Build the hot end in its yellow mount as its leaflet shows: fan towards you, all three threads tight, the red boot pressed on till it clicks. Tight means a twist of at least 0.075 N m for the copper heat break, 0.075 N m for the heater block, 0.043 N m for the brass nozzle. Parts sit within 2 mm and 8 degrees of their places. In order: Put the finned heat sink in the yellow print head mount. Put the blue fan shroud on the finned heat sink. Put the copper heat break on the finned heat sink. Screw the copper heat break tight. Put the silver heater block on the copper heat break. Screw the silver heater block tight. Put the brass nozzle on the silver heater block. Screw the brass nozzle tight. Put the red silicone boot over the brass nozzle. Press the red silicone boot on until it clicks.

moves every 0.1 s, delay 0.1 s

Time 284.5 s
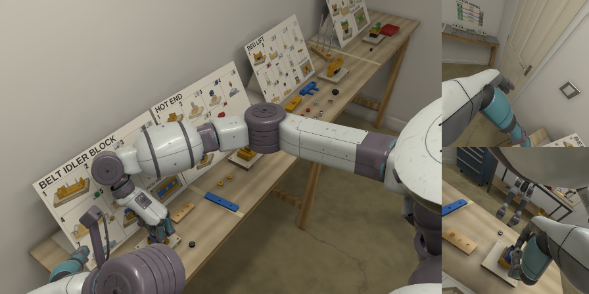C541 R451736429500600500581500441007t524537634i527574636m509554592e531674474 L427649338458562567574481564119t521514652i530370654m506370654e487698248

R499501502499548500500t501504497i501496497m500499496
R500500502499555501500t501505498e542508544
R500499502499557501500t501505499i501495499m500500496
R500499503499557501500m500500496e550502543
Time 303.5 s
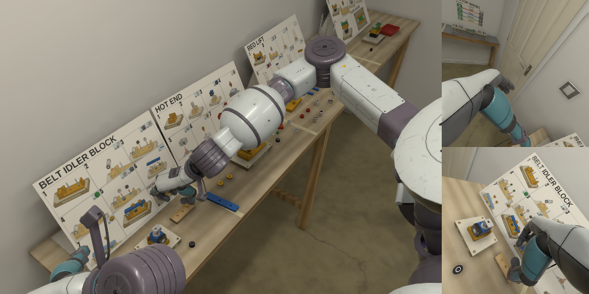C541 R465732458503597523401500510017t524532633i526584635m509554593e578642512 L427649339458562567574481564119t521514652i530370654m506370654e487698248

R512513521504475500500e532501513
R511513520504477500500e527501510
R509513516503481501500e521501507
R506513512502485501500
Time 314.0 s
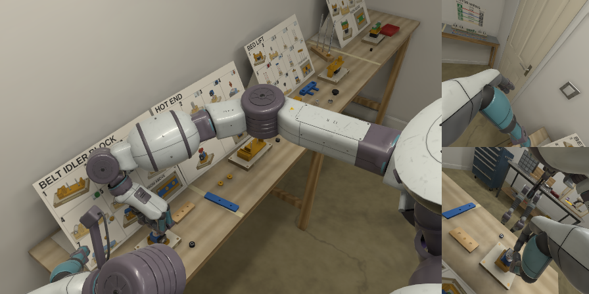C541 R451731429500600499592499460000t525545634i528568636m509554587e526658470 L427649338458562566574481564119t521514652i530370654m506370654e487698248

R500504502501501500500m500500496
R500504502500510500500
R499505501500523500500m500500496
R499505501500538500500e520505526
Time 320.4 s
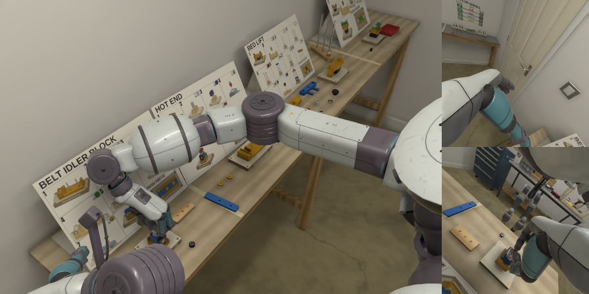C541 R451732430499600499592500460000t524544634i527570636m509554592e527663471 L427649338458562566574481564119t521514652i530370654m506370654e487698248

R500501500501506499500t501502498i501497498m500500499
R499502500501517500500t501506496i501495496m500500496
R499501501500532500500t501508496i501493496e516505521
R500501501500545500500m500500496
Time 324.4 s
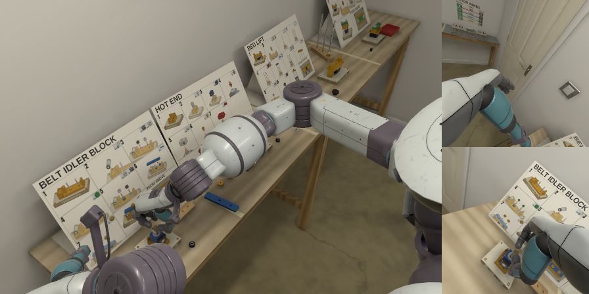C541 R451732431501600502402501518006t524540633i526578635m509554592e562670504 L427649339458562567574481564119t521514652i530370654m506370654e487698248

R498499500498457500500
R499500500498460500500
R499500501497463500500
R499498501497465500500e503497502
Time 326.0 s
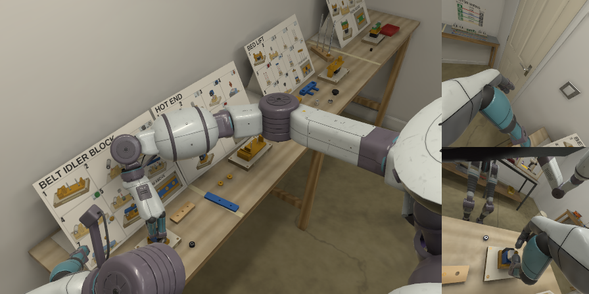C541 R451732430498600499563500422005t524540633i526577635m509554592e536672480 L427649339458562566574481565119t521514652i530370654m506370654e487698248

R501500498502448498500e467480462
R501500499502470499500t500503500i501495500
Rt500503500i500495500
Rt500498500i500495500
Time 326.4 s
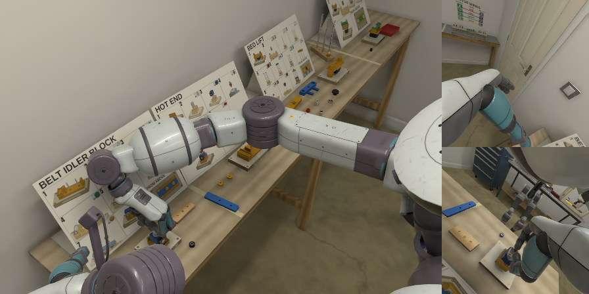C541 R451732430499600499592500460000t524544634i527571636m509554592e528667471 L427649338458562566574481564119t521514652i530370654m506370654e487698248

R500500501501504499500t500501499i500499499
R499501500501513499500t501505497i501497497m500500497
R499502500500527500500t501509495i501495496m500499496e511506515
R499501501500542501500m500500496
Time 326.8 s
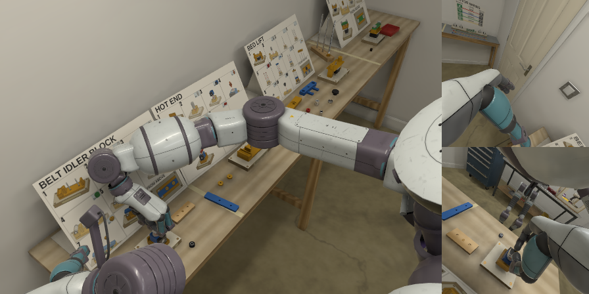C541 R451732430500600500583500444000t524545632i527570634m509554590e529668473 L427649338458562567574481564119t521514652i530370654m506370654e487698248

R500501502500552501500t501507497i501494498m500500496e533507539
R500501502499556500500m500500496
R500501502498557501500m500500496e546504546
R500501501498557501500m500500496
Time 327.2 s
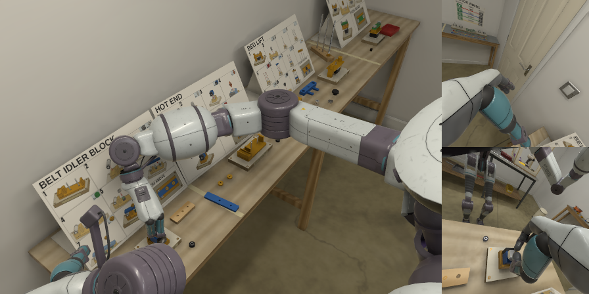C541 R450732430501600502523501403000t524545632i528569634m509554585e543670489 L427649339458562567574481564119t521514652i530370654m506370654e487698248

R500501502499555502500e549496541
R500501501498550502500i501494497m500500496
R501501502498545502500e536487527
R501501501498540502500
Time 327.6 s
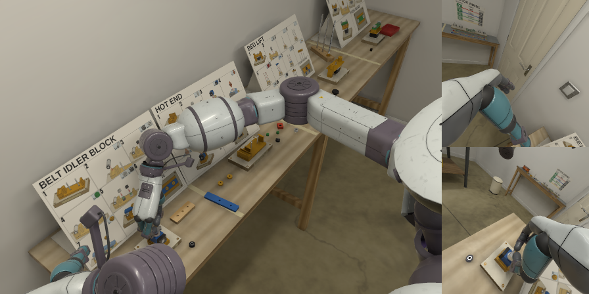C541 R450732431501600501455501411000t524545632i527569635m509554580e559666502 L427649339458562567574481564119t521514652i530370654m506370654e487698248

R501501501499536502500t502508497i501493497m500502499
R501501500500533501500
R501501500500533501500
R501501500500533501500e510500506
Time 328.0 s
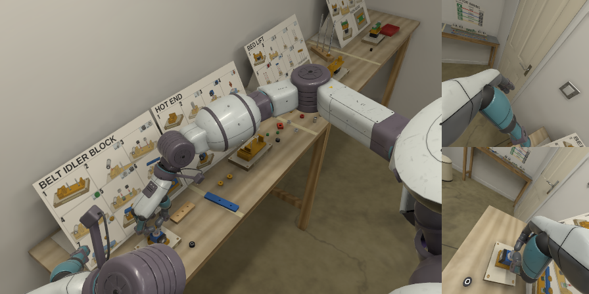C541 R450732431501600500418501442000t524545633i527569635m509556579e565660506 L427649339458562567574481564119t521514652i530370654m506370654e487698248

R502502500500533501500e508520503
R501502500500533501500e506536500
R501502500501538501500e501550493
R501502500501545500500e492549486
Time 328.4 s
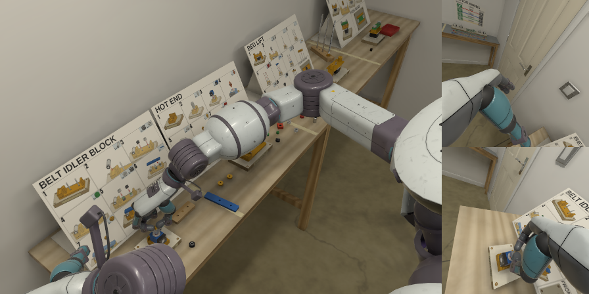C541 R451732431501600499401500486000t524546633i527569635m509556579e567671506 L427649339458562566574481564119t521514652i530370654m506370654e487698248

R501502499501552500500
R501501499502555500500
R501501499503557500500t501504498i501496498e459513469
R501501499503557500500t500499500i500499500
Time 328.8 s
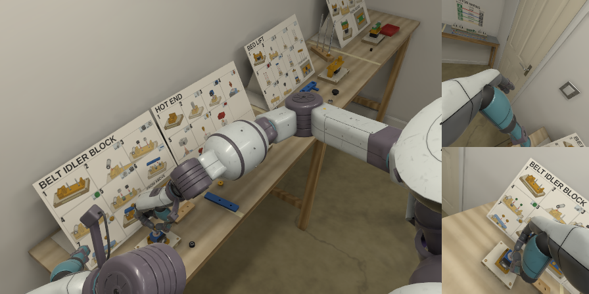C541 R451732432500600498418501557000t524546633i527569635m509556579e558682497 L427649339458562566574481564119t521514652i530370654m506370654e487698248

R501500498503546500500i500501500
R500499498502525499500t500499500e478505480
Rt500499500i500502500
Rt500498500
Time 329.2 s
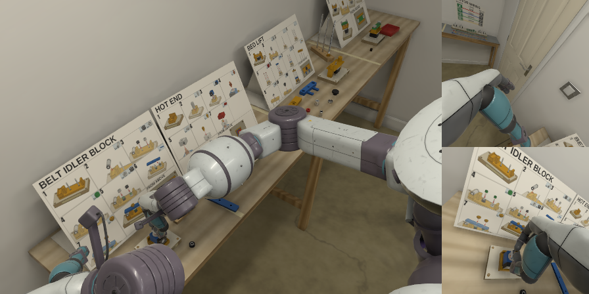C541 R451732431499600499448501585000t523544633i527571635m509556579e548685489 L427649338458562566574481564119t521514652i530370654m506370654e487698248

Rt500495500i499506500m500499503
Rm500499507
R500500500m500500507
R500500500501496500500t501499500m500500507
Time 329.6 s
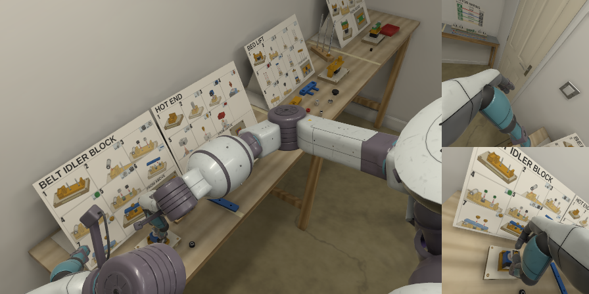C541 R451732431500600500448500585006t523540633i526576635m509555585e548685489 L427649338458562566574481564119t521514652i530370654m506370654e487698248

R500500501500477500500i500501500m500499506
R499499501500456500500m500499505e533487531
R500499502499444500500
R500498501499442500500m500500502e541485533
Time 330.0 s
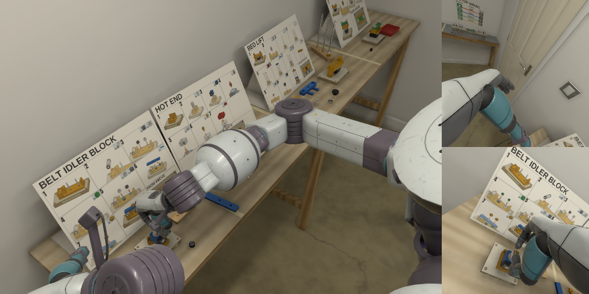C541 R451732431501600501414500550006t524539633i526577635m509554592e557681498 L427649339458562567574481564119t521514652i530370654m506370654e487698248

R499500501498445501500e535481527
R498499499498449501500e525473521
R499499499497454500500e514462515
R499499500497459500500e507462510
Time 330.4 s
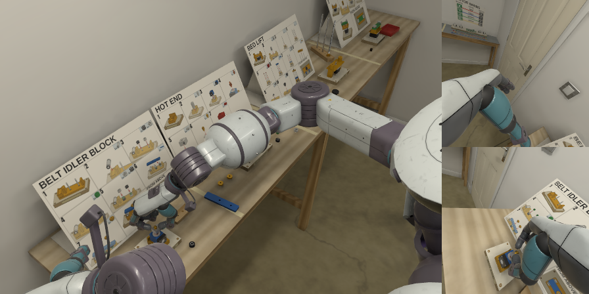C541 R451732431501600502402502481006t524539633i526577635m509554593e567670506 L427649339458562566574481564119t521514652i530370654m506370654e487698248

R498498502497464501500
R499499501498466501500
R499500500498465500500
R499500499498465499500e488506492
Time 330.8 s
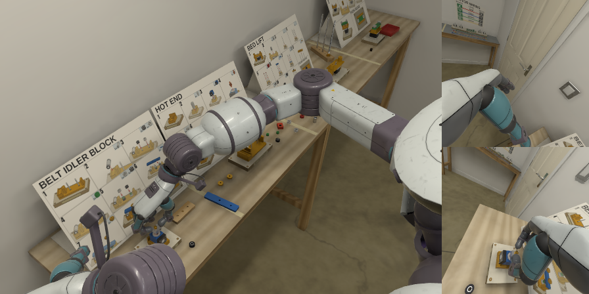C541 R451732431500600501423500437006t524539633i526577635m509554593e566666506 L427649339458562566574481564119t521514652i530370654m506370654e487698248

R499500498499465499500e483505489
R499499498499462500500
R499500498499458499500e472512480
R499500499500454499500
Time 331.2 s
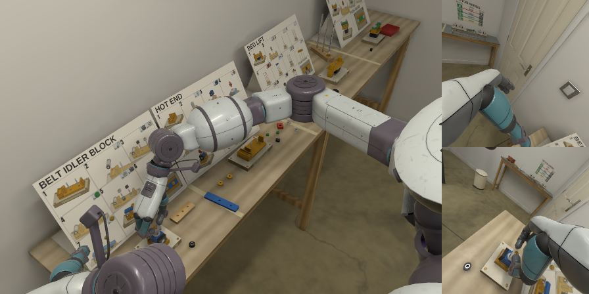C541 R451732431499600500465500406006t524539633i526577635m509554593e559670501 L427649338458562566574481564119t521514652i530370654m506370654e487698248

R499499498500449499500
R500500497500444499500e452502459
R500500497501441499500
R500499497501440499500t500501500i500499500e450490451
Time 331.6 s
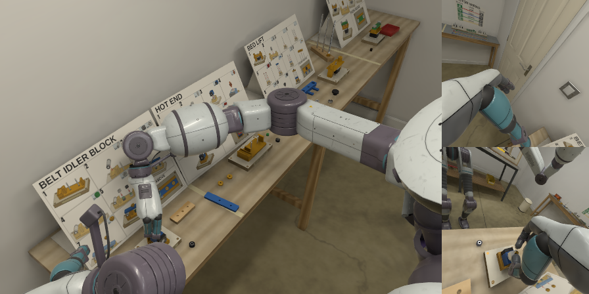C541 R450732431498600499538500407006t524539633i526577635m509554593e542671487 L427649339458562566574481565119t521514652i530370654m506370654e487698248

R501501497502439498500t500505500i501495500
R501500498502442498500e461478456
R501500499502460498500i501495500e475477471
Rt500503500i500498500
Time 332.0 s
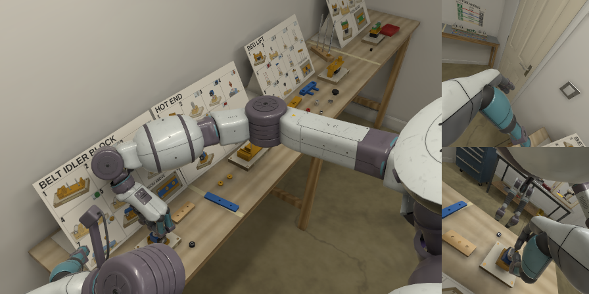C541 R451732430500600498590500457000t524543633i527573635m509554593e528665472 L427649338458562566574481564119t521514652i530370654m506370654e487698248

Rt500500499i500498499
R501501501501501500500t500503498i500496498m500500497
R500501500501509500500t501505497i501493497m500499496
R499501500500521500500t500502499i500497499m500499496
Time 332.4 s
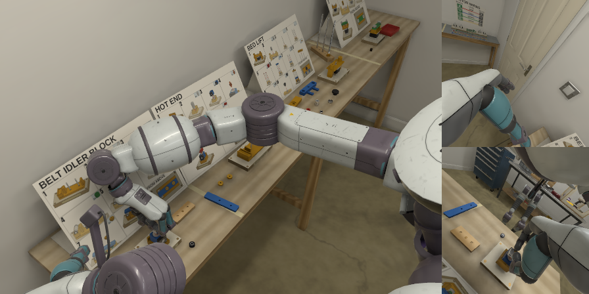C541 R451732430500600500590500456000t524545632i527570634m509554590e527664471 L427649339458562566574481564119t521514652i530370654m506370654e487698248

R499501500500536500500t500502500m500500496e518506523
R499502501500548500500
R499501502499555500500t501502500i500499500m500501498
R499502502499557501500
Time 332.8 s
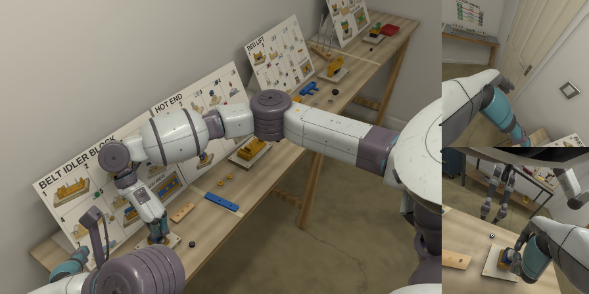C541 R450732430501600502549501413000t524545632i527569634m509554586e537667483 L427649338458562567574481564119t521514652i530370654m506370654e487698248

R500502502499558501500e550506546
R500501502499557502500
R500501502498552502500e546493537
R501501501498546502500
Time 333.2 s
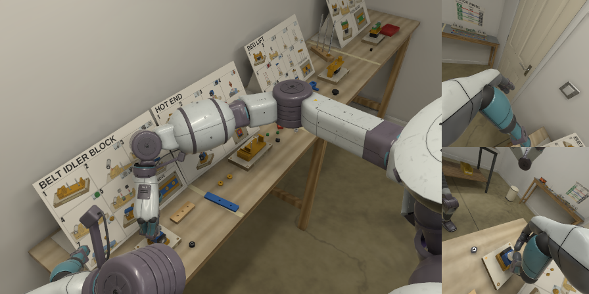C541 R450732431501600502475502403000t524545632i527570635m509555586e554667498 L427649339458562567574481564119t521514652i530370654m506370654e487698248

R501501501498542502500
R501501500499538502500e524482517
R501501501499534502500
R501501500499532502500
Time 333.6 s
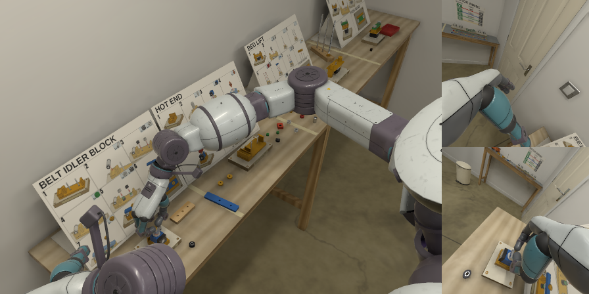C541 R450732431501600501429501430000t524545632i527570635m509555586e564660505 L427649339458562567574481564119t521514652i530370654m506370654e487698248

R501502500500531501500e509491506
R501502500500531500500e507508504
R501502500500532501500e507527502
R501502500501534501500e505541499
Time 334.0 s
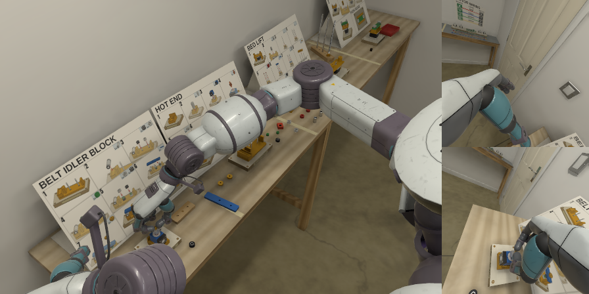C541 R451732431501600499406501467000t524545632i527570635m509555586e567662507 L427649338458562567574481564119t521514652i530370654m506370654e487698248

R500501500501540501500e498554491
R500502500501546500500t501502500i500497499e490559483
R501501500501552500500
R501501499502555500500i500498499
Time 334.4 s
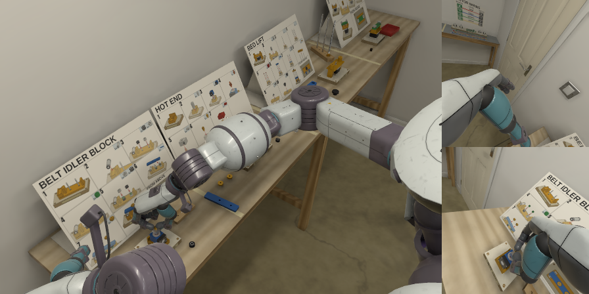C541 R451732432501600498404501527000t524545632i527570635m509555586e564682502 L427649339458562566574481564119t521514652i530370654m506370654e487698248

R501501499503557500500t500501500i500499500
R501501498503556500500t500500499i500501500e456515461
R500500498503540499500t500499500
R500499499503518499500i500501500
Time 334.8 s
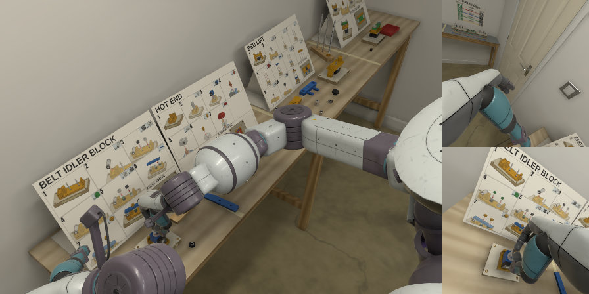C541 R451732431499600498445501583000t523545632i527570635m509555586e550688489 L427649338458562566574481564119t521514652i530370654m506370654e487698248

R500499500502504499500t500498500i500502500
Rt500497500i499503500
Rt500495500i499505500m500500502
R500501500i499505500m500500504
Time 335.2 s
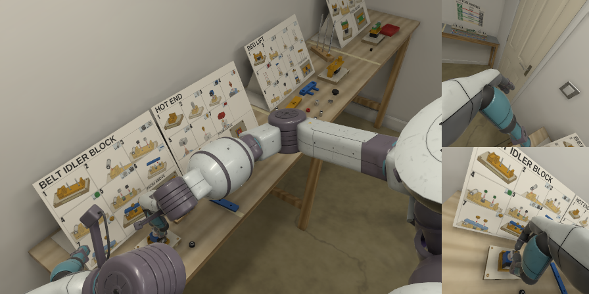C541 R452732431500600500448500585002t523542632i527574635m509555586e548688488 L427649339458562566574481564119t521514652i530370654m506370654e487698248

Rt501498501m500500505
Rm500500504
R500500500500499500500
R500499500500482500500m500500502
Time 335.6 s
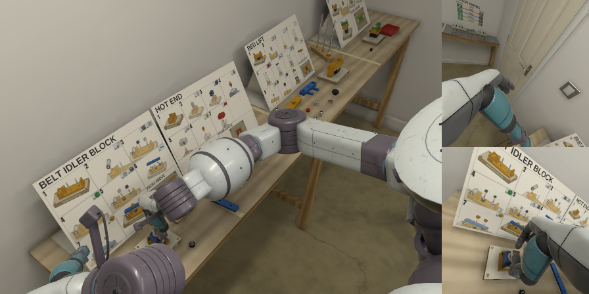C541 R451732431500600500447500585006t524539633i526577635m509554592e548688488 L427649339458562566574481564119t521514652i530370654m506370654e487698248

R499499500500459500500e530486530
R500499502500445500500
R500499502499442500500
R500499501498445500500e537482529
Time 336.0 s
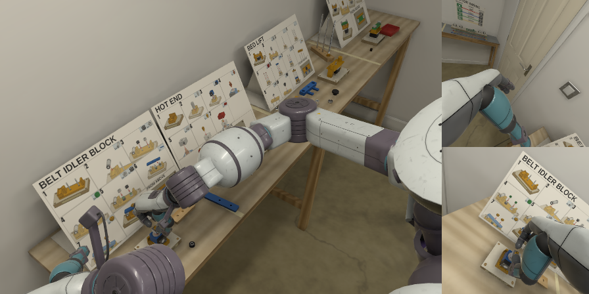C541 R451732431501600502407501536006t524539633i526577635m509554593e561683499 L427649339458562567574481564119t521514652i530370654m506370654e487698248

R499499500497448501500e528474524
R498499500497452501500e517462518
R499500501498458501500e508461512
R498497502498463501500e502470506
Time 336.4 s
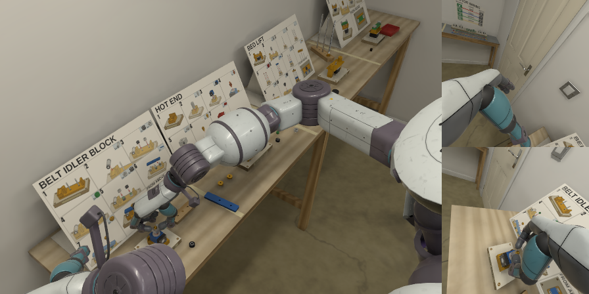C541 R451732431500600502405501470006t524539633i526577635m509554593e567669506 L427649339458562567574481564119t521514652i530370654m506370654e487698248

R499499501498466500500e496484500
R499499500498466500500
R499499499498465500500
R500501499498465499500
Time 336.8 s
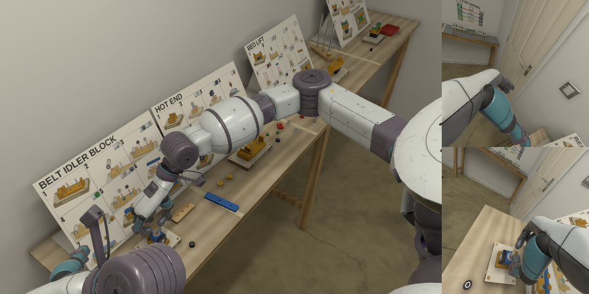C541 R451732431499600501429500429006t524539633i526577635m509554593e565667506 L427649339458562566574481564119t521514652i530370654m506370654e487698248

R498499499499463499500e479513485
R499500498500459499500
R499499498500455499500
R500501498500450499500e459507468
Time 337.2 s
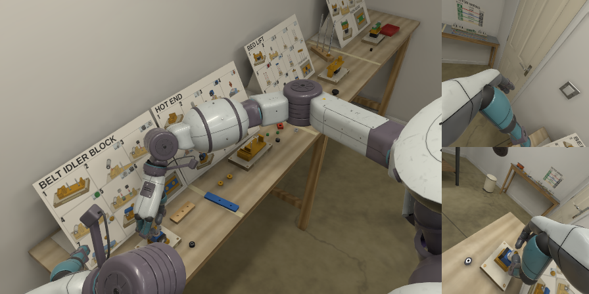C541 R450732431499600500477500403006t524539633i526577635m509554593e556673499 L427649339458562566574481564119t521514652i530370654m506370654e487698248

R500500498500445499500
R500499498500441499500e449494455
R500499497501440498500
R500499498502439499500t500504500i501496500e454487452
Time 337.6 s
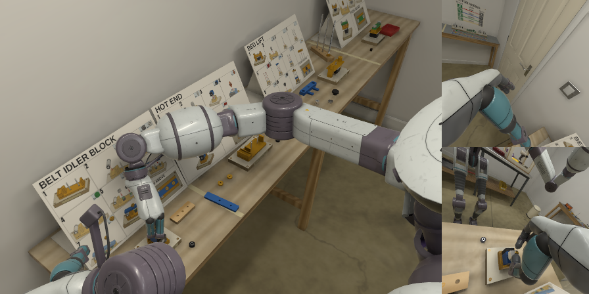C541 R451732430498600498544499410006t524539633i526577635m509554593e543673487 L427649339458562566574481565119t521514652i530370654m506370654e487698248

R501501498502440499500t500505500i501495500e460483456
R501500499502456498500
R501499499502479498500t500503500i500495500
Rt500498500i500499500
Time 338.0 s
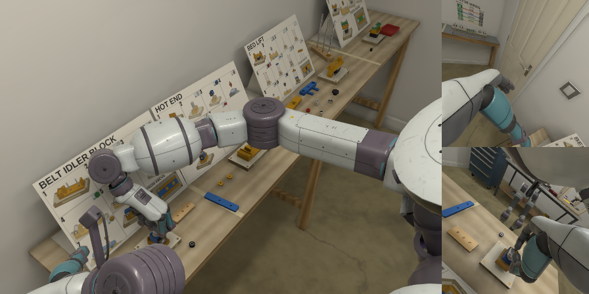C541 R451732429500600499591500460000t524544633i527572635m509554593e528668471 L427649338458562566574481564119t521514652i530370654m506370654e487698248

Rt500501499i500498499m500500499
R500500501501507500500t501505497i501496497m500499496e502498503
R499501500501518500500t501507497i501493497
R499501500500533500500t500505498i501495498m500500496e516506520
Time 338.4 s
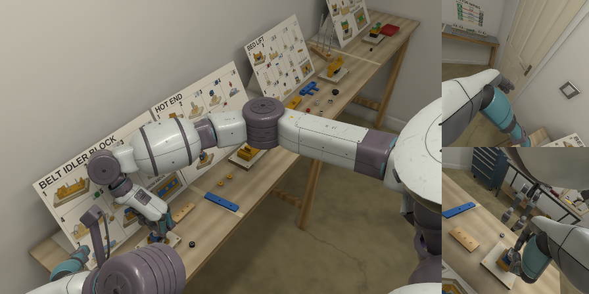C541 R451732430500600500587500450000t525545632i527570634m509554590e528668472 L427649338458562566574481564119t521514652i530370654m506370654e487698248

R499502501500546500500i501496499m500500496
R499502503499555501500m500500496e536508542
R499502502499558501500t501506498i501495498m500500496
R500502502498558501500m500500496e547504546
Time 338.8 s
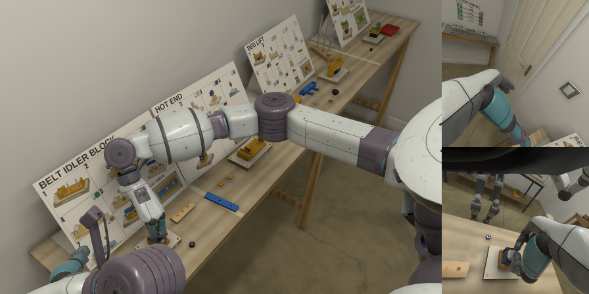C541 R450732430500600502534502406000t524545632i528569634m509554585e541670486 L427649339458562567574481564119t521514652i530370654m506370654e487698248

R500502501498557501500t501507497i500494497m500500496
R500502502498553502500i501493497e546495538
R501502502498548502500m500501497
R501502502499544502500
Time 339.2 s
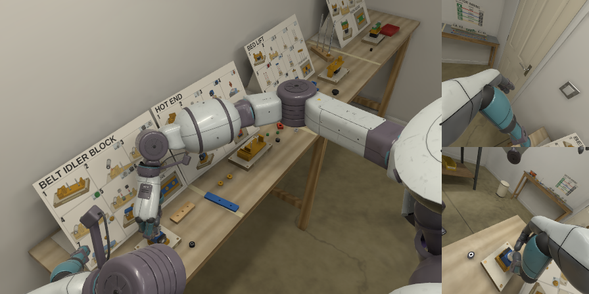C541 R450732431501600501463502407000t524545632i528569635m509554580e557668500 L427649339458562567574481564119t521514652i530370654m506370654e487698248

R501502501499540502500e525485518
R501502500499535502500
R501502501499533501500e513482509
R501502501499532501500e511492507
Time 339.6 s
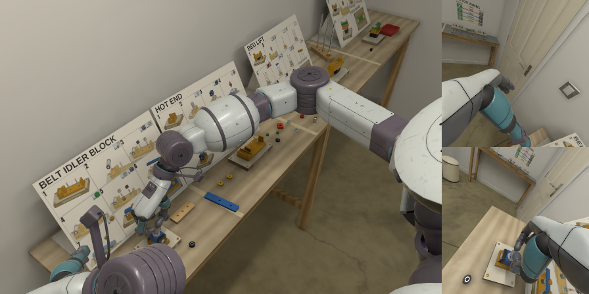C541 R450732431501600500422501438000t524545632i528569635m509555579e565661506 L427649339458562567574481564119t521514652i530370654m506370654e487698248

R501502500500533501500e509512504
R501503500501533501500e507532501
R501502500501536501500e503545496
R501502500501542500500e497552489
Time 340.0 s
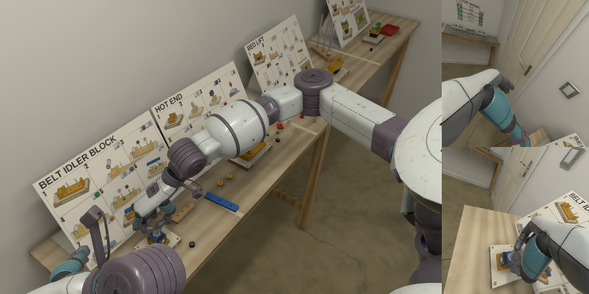C541 R451732431501600499402500480000t524545632i528569635m509555579e568670507 L427649339458562566574481564119t521514652i530370654m506370654e487698248

R501502500501549500500
R501502500501554500500
R501502499502556500500t502506498i501495498m500501500
R501502498503557500500t500502499i500498499m500501500e457516465
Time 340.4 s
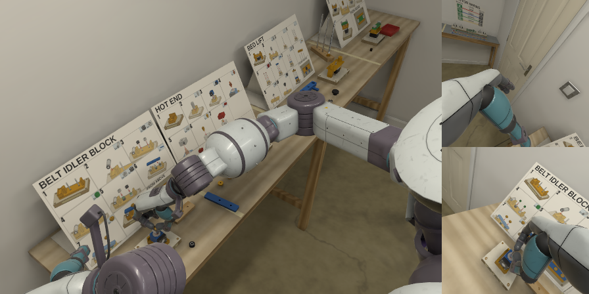C541 R451732432500600497413501549000t524545632i528569635m509555579e560683499 L427649339458562566574481564119t521514652i530370654m506370654e487698248

R500501498503554500500t500499500i500501500m500499500
R500500499503535499500m500499500
R500500499502515499500t500499500i500501500
Rt500498500i500501500
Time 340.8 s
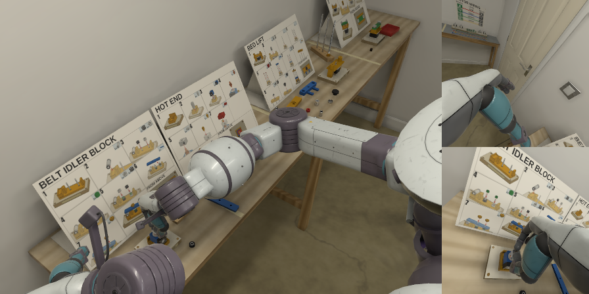C541 R451732431499600499448501585000t524544632i528570635m509555579e549687489 L427649338458562566574481564119t521514652i530370654m506370654e487698248

Rt500496500i499503500
R500499500t500495500i499506500m500500504
Rm500500507
Rt500499501m500500507
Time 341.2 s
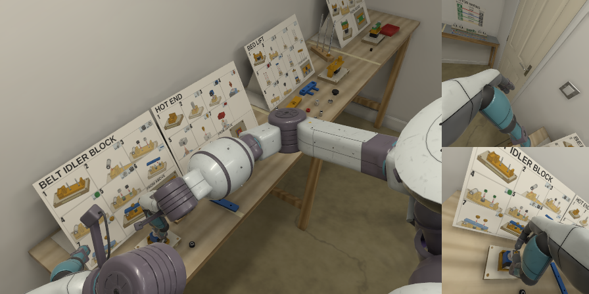C541 R451732431500600500448500585005t524540632i527576635m509555583e548687488 L427649339458562566574481564119t521514652i530370654m506370654e487698248

Rm499500508
R501500501500496500500m499500507
R500500501500477500500m500500505e516489518
R499499501500456500500
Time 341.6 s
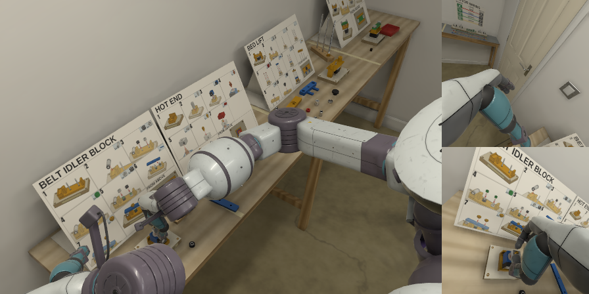C541 R451733431500600500438500579006t524540633i527577635m508554592e550686491 L427649338458562566574481564119t521514652i530370654m506370654e487698248

R499498501500444500500e541483536
R500499501499442500500t500499500
R500499501498445501500e535481527
R499501500497449501500e526474522
